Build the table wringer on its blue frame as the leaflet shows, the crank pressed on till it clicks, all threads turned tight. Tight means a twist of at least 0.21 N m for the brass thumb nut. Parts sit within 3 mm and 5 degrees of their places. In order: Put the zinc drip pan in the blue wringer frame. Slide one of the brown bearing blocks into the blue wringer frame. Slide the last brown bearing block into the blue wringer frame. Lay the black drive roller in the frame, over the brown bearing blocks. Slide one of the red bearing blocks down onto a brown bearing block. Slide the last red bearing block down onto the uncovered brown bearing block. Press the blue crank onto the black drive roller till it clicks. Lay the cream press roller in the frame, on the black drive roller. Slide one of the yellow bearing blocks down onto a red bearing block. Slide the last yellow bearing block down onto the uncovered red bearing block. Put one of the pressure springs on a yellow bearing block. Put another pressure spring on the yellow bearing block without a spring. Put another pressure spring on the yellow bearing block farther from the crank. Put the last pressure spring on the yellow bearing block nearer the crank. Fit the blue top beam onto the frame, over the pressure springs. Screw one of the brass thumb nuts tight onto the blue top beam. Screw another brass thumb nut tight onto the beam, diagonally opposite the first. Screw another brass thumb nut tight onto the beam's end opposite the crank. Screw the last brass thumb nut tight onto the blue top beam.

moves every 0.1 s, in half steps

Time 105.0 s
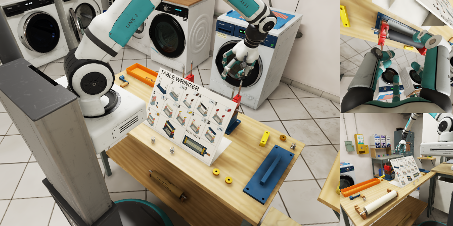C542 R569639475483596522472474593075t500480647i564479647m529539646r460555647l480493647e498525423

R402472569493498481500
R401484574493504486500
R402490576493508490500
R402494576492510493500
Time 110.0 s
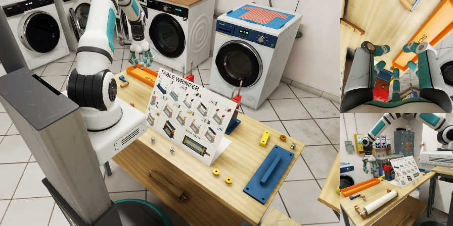C542 R457674550501600500591500542059t500463647i536488647m522531646r478530646l465488647e450550465

R414572556503578501500
R415572558501576502500
R417570557501572502500
R421568553503568501500
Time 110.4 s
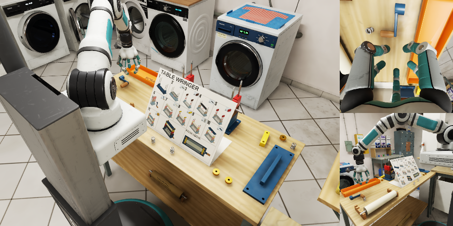C542 R438690563500600499599500488059t500463647i536488647m522531646r478530646l465488647e442569476

R431560546503558501500
R445550537502544499500
R462536528502530499500
R475524517503518501500
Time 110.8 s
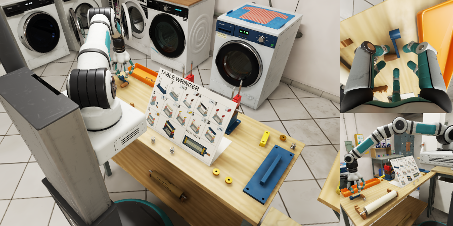C542 R428700570501600499592499460059t500463647i536488647m522531646r478530646l465488647e435587481

R487510506
R497500499
hold
hold
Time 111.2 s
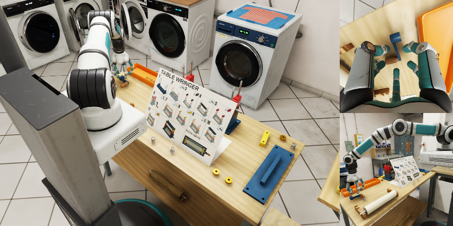C542 R426702572500600500590500457059t500463647i536488647m522531646r478530646l465488647e435589482

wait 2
Rt500481500i494502501m496495501r492511501l506502501
hold
Rt500481500i493503501m496494501r492511501l506502501
Rt500490499i491503499m495493499r493510500l507502500
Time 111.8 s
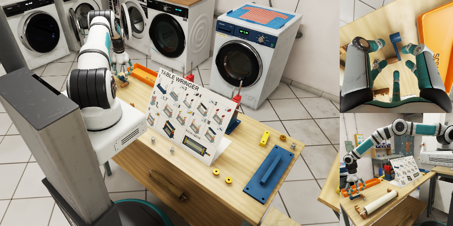C542 R426702572500600500590500457075t500445647i530490648m519526648r471540648l470490648e435589482

Rt500494500m496494499r493510500l508503500
Rr494509499l508503499
Rr496506499l507502499
hold
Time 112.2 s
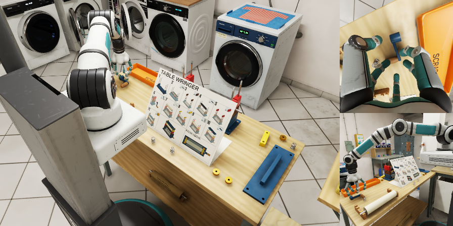C542 R426702572500600500590500457082t500439647i524492647m515521647r464549647l477493647e435589482

hold
R501512497
R504526498500502500500
R505540497
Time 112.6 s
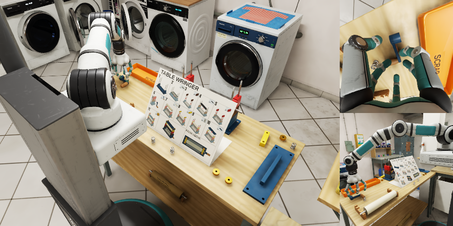C542 R426705572500600500590500457084t500439647i524492647m515520646r463551647l480493647e435592482

R505544497
R503540496
R501526497
R499512498
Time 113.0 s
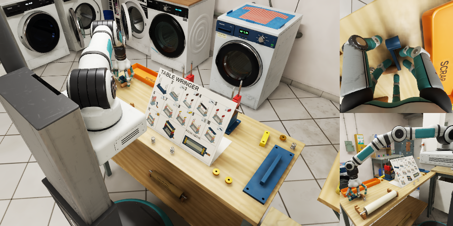C542 R427713572500600500590500457084t500439647i524492647m515520646r463551647l480493647e435600483

hold
hold
hold
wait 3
R500496496
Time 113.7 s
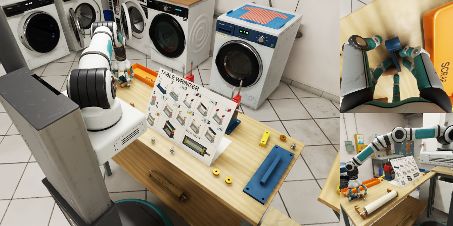C542 R427714572500600500590500457084t500439647i524492647m515520646r463551647l480493647e435601483

hold
hold
hold
Rt500517500i494502500m496495500l506502500
hold
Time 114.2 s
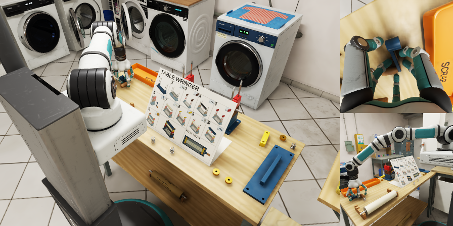C542 R427714572500600500590500457077t500447647i521493647m513518647r463551647l483494647e435600483

Ri494502500m496495500l506502500
R501496497i494502500m496494500l506502499
Ri494502500m496494500l506502500
Ri494502500m496494500l506502500
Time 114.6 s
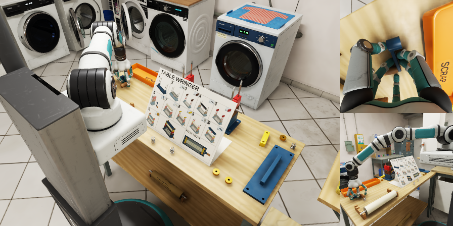C542 R427714572500600500590500457066t500455647i515495647m509512647r463551647l489496647e435600483

Ri494502500m496494500
Ri494502499m496495499l506502498
Ri494502499m496495499l509503496
Ri494502499m496494499l511504494
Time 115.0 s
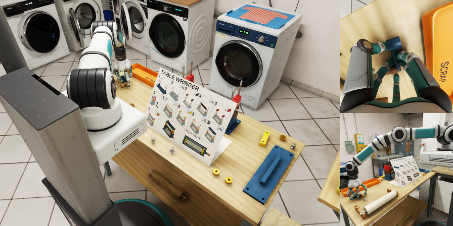C542 R427714572500600500590500457064t500455647i512496649m507510649r463551647l490497649e435600483

Ri493503499m495493498l513505493
R500500496i491503497m493490495
R500498496i486504493m492491494
R500482496
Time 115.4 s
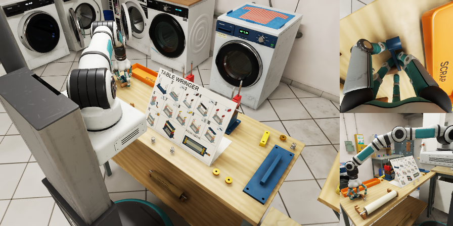C542 R427713572500600500590500457064t500455647i511497650m507509650r463551647l489497649e435600483

R502462495
R511436490
R524420481500502500500
R547414468
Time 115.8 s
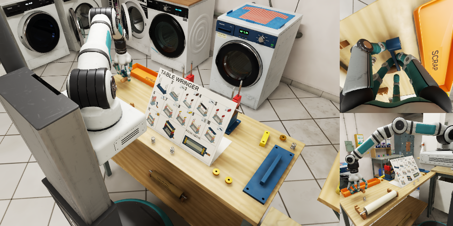C542 R431700569500600501590500456063t500455647i510497649m506509649r463551647l489497649e436587482

R569416454498504501500
R583418447498504501500
R588418443500504500500
R588420443500504500500
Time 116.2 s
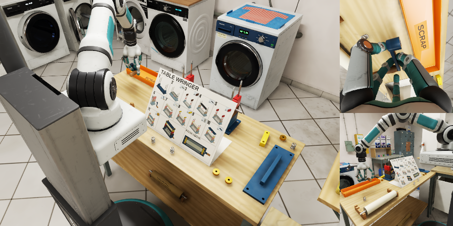C542 R449682558499600501588501453063t500455647i510497649m506509649r463551647l489497649e445564474

R588420443497504499500
R588422443497504499500
R588422443499504498500
R589422442
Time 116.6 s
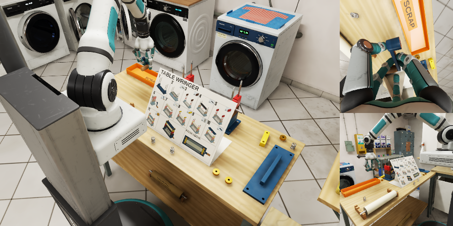C542 R468666546500600501587500451063t500455647i510497649m506509649r463551647l489497649e453548463

R589424442
R591428441498494501500
R595434439498484501500
R598444437499474498500
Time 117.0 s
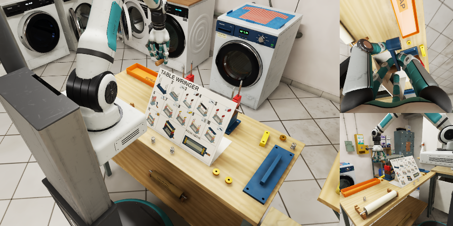C542 R488651533499600500591501458063t500455647i510497649m506509649r463551647l489497649e460537451

R602452436499466498500
R603458433500456500500
R605464432500446500500
R606474431499436498500
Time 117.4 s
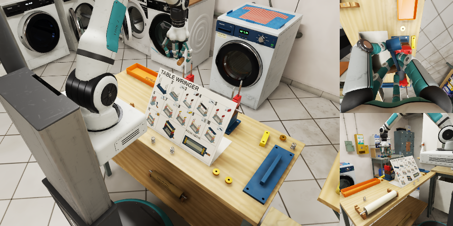C542 R511643519500600501600501493063t500455647i510497649m506509649r463551647l489497649e467532441

R608482430499430498500
R606488431499424498500
R606492434499420498500
R604494435499420498500
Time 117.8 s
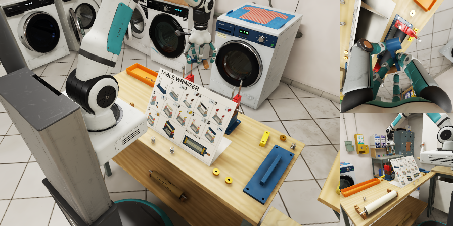C542 R535641505500600501587500548063t500455647i510497649m506509649r463551647l489497649e475531435

R604494435500420500500
R603492433500420500500
R603492433499420498500
R605496432499420498500
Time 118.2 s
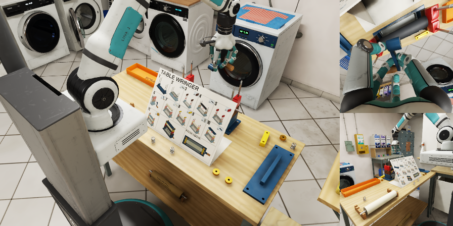C542 R557640491499600500545500589063t500455647i510497649m506509649r463551647l489497649e485534431

R606500431499420498500
R606508431499426498500
R605520432499436498500
R598540436501454497500
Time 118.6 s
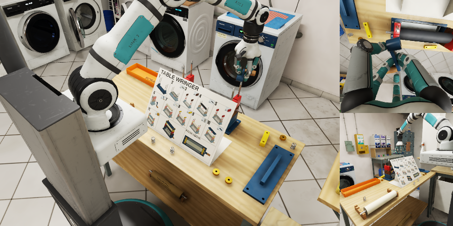C542 R578642478499600500499500600063t500455647i510497649m506509649r463551647l489497649e498542428

R589562442501476497500
R572584453499504498500
R552604465500532500500
R534612474502550499500
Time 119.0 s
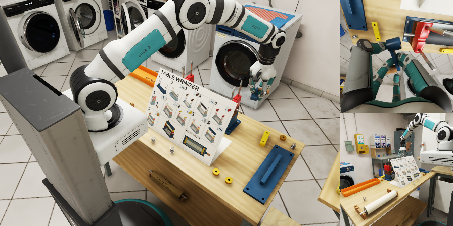C542 R595660468499600500499500600063t500455647i510497649m506509649r463551647l489497649e511557427

R523612479501558497500
R513596489499550498500
R500580500499538498500
R489556510499524498500
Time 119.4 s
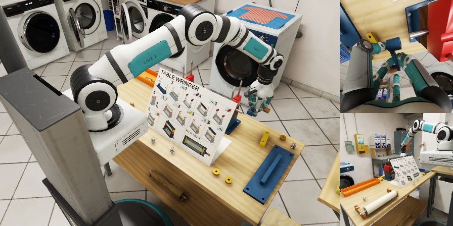C542 R598684466499600500537500593063t500455647i510497649m506509649r463551647l489497649e517569428

R480534514
R483514511502502499500
R491502504
hold
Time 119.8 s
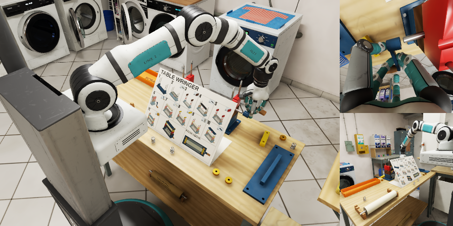C542 R596687468500600501539500592063t500455647i510497649m506509649r463551647l489497649e517571430

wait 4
R498498501
hold
R497498499
hold
hold
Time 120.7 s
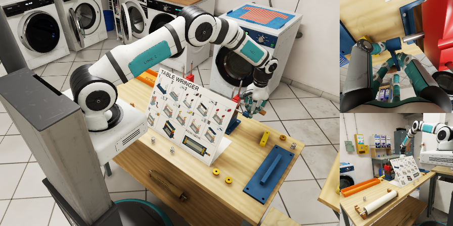C542 R596688468500600501539500592063t500455647i510497649m506509649r463551647l489497649e517571430

R496496500496498497500
R493496499496496496500
R491496500497496495500
R490498498496496496500
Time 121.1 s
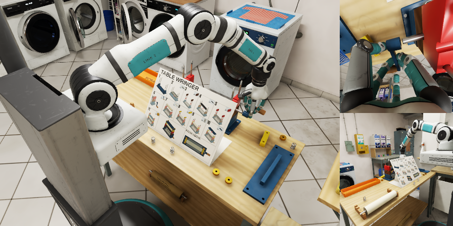C542 R595687468502600499538501593063t500455647i510497649m506509649r463551647l489497649e516569431

R490496503496498496500
R487496506
R487496509
R488498508
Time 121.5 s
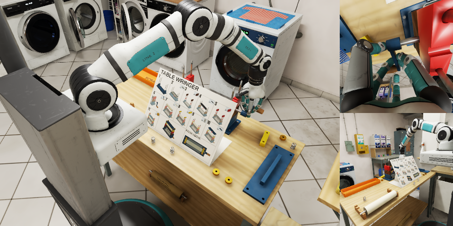C542 R593687469504600496536502593063t500455647i510497649m506509649r463551647l489497649e515567432

R493498504
R496498500
hold
hold
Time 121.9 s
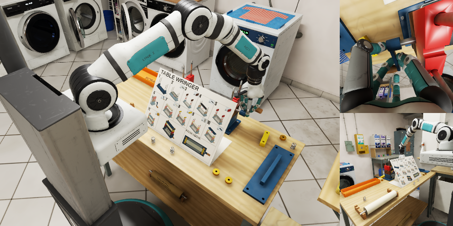C542 R592687470504600496536502593063t500455647i510497649m506509649r463551647l489497649e514567432

R499498498504500503500
R499498498505500506500
R499496498505500506500
R499498498506500508500
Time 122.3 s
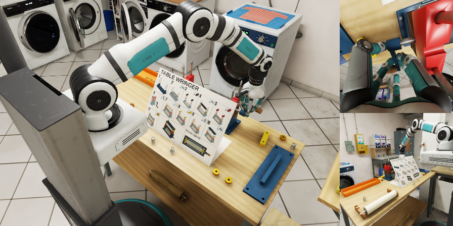C542 R592687470501600499537500593063t500455647i510497649m506509649r463551647l489497649e515568431

R499498498508500507500
R499496498508500507500
R499496498506500508500
R499498498506500508500
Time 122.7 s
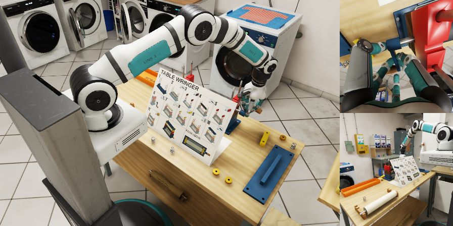C542 R592687470494600505537497593063t500455647i510497649m506509649r463551647l489497649e517570430

R499498498508502507500
R497498499508502507500
R497496499506500508500
R497496499506500508500
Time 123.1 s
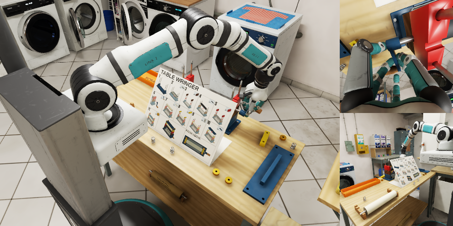C542 R592687470488599510537495593063t500455647i510497649m506509649r463551647l489497649e519572428

R497498499506500508500l504500497
R497498499506500508500t500500499
R496498500506502508500l504500497
R495498503505502506500t500500498l509501495
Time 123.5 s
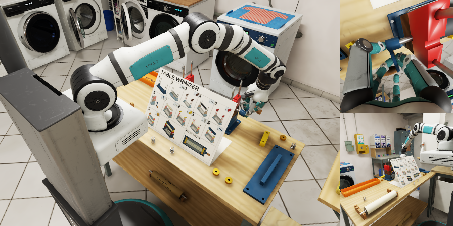C542 R592687470483597515538493592063t500455646i508496649m504509649r463551647l486495649e520575427

R489498505504504504500t500501499l511502494
R486498507501504502500t500502500m496492496
R485496510498504501500
R482498513498506501500t500502502
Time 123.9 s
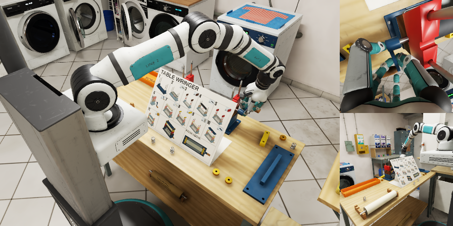C542 R590687472482597515540493591063t500455646i508496649m504508649r463551647l487495649e520575427

R483498511500506500500t500502502
R483500511499508503500t500504502
R483500511
Rt500505499
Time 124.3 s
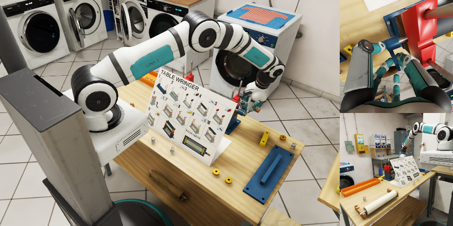C542 R590687472482597515542494591063t500454648i509496649m505508649r463551647l487495649e520574428

Rt500506497
hold
hold
R487500506504504503500
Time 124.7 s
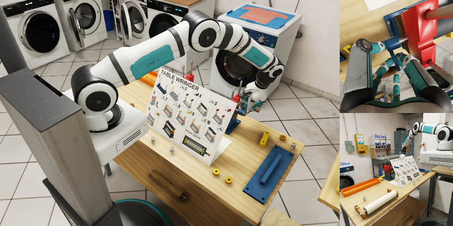C542 R590687472482597515541494591063t500454647i509496649m505508649r463551647l487495649e519574428

R492500502
R497500499503502501500t500501500
R503500496503500501500
R505500493502498499500t500501501
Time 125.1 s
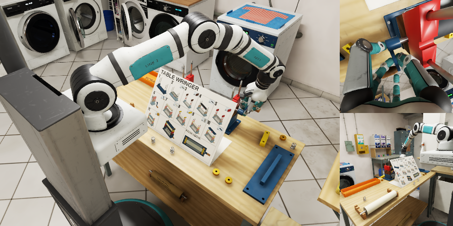C542 R590687472482597516539493592063t500455646i509496649m505508649r463551647l487495648e520575427

R508500489t500502501
Rt500503501l509502496
R504498494t500503500
R503498496500500500500
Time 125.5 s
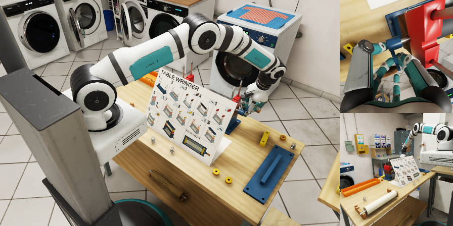C542 R591687471482597516538492592062t500457648i510497649m506509650r463551647l488495648e520575427

hold
hold
hold
R500496496
R499496498
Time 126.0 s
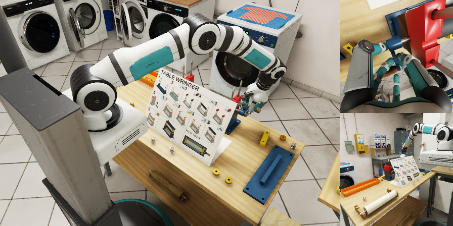C542 R591687471481597516538492592062t500457647i510497649m506509650r463551647l489495648e521576427

R497498499
R496498500
hold
hold
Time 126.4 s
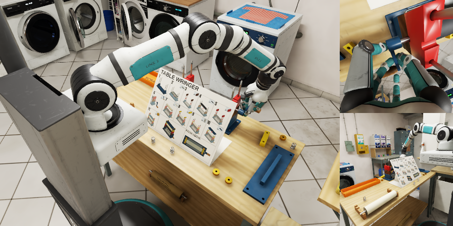C542 R591687471482597516538492592062t500457647i510497649m506509650r463551647l488495648e520575427

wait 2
R496498500t500497499
Rt500495499
Rt500494498
Rt500495498
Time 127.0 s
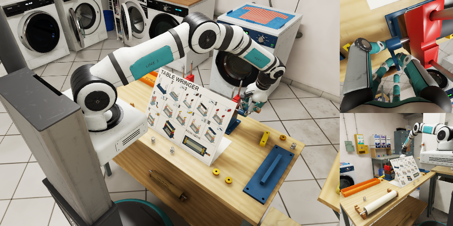C542 R591687471482597516538492592065t500452646i509497649m505509649r463551647l487495649e520575427

Rt500498499l510502495
Rt500502501i490504494
Rt500493502i506498501m504505501l495499500
Rt500493501l494498500
Ri506498501m504505501l494498500
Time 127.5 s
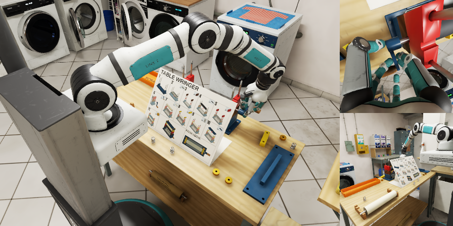C542 R590687471482597516538492592071t500447647i512496649m507511650r463551647l484494649e520575427

Ri502500500m501501500
Ri501500499m501500499l500500499
Ri501500499m502502499l501501499
Ri502499499l501501498
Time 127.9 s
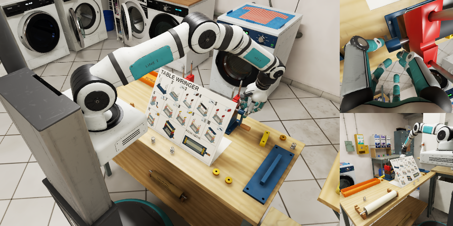C542 R590687471482597516538492592073t500445646i514495649m508513649r463551647l482494648e520575427

Ri501500499m502502499
Ri500500498m500500498
Ri500500499m500499498
hold
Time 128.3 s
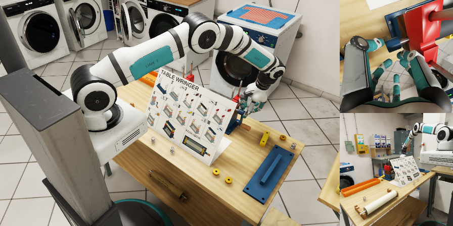C542 R590687471482597516538492592074t500445646i515495647m509513647r463551647l483494646e520575427

hold
hold
hold
R499498498
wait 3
R501482497
R504464494
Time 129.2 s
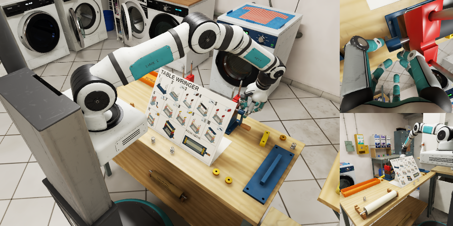C542 R590687471482597516538492592074t500444646i515495647m510513647r463551647l483494646e520575427

R508448489
R510440488
R509448491
R504462494
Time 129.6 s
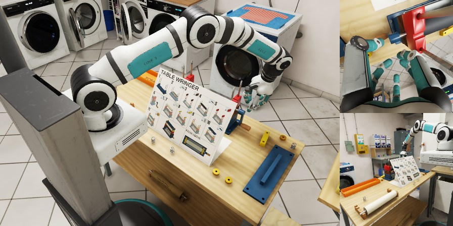C542 R593675469482597516539492592074t500444646i515495647m510513647r463551647l483494646e519569425

R500480496
hold
hold
hold
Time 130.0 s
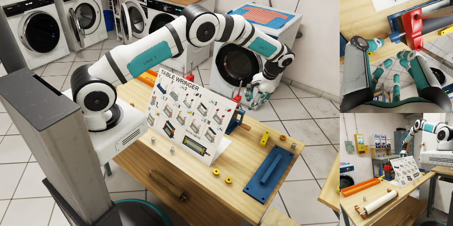C542 R593673469482597516539492592074t500444646i515495647m510513647r463551647l483494646e519568425

R496480497498508501500t500510500i528491500m517524500r510485500l474492500
R494458496496516500500t500506500i532490500m519526500r508488500l471491500
R487432496495524498500t500501500i531490499m519525499r504494500l472491500
R477414498492530497500t500493500i521493499m513517499r498503500l481494500
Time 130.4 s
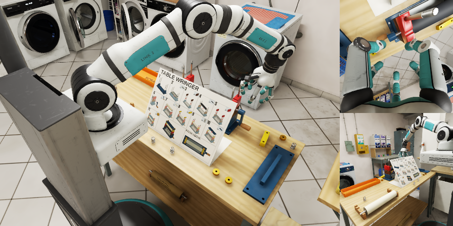C542 R592662468485598515551495586084t500449646i545485647m528538647r470541647l455485647e516562424

R453400504489534496500t500490501i515495500m509513500r495507500l486495500
R428400512491530496500t500489500i512496500m508511500r494509500l487496500
R402416520494520492500t500489500i511496500m507510500r493509500l488496500
R385440526495508489500t500489500i511497500m507509500r493509500l489496500
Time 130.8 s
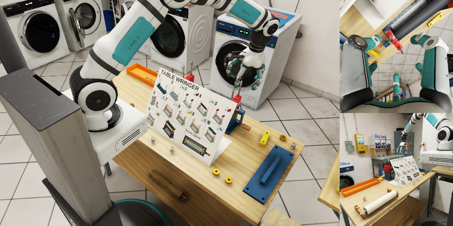C542 R575643471493599512566496575112t500436647i560480647m537551647r463551647l440480647e500541422

R377464530495496489500
R372482535497488490500t500496500
R372492535498484492500
R372496535498482492500
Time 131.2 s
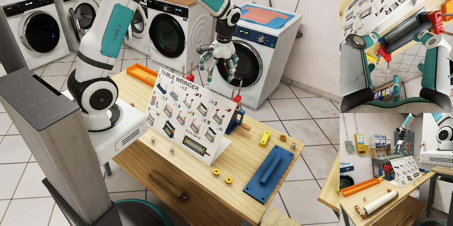C542 R547640479500600509559493581123t500430647i566479647m541556647r459556647l434478647e479526421

R372498535497482490500
R370498536497482490500
R370496536497482490500
R371496533497482490500
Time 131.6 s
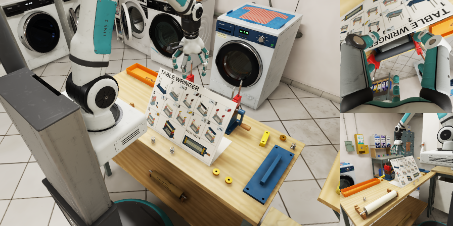C542 R519640487508599507547490588123t500430647i566479647m541556647r459556647l434478647e463520418

R373498532497482490500
R374498534496482493500
R372500535496482493500
R374502534496484493500
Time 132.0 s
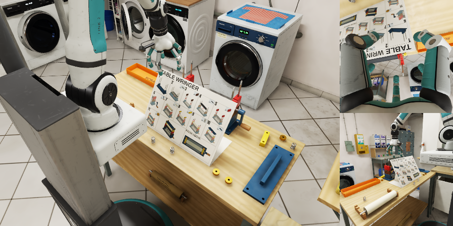C542 R491640495514599506533490594123t500430647i566479647m541556647r459556647l434478647e452517416

R373510532497488495500
R375518531498492496500
R377530530497496499500
R380538529498502501500
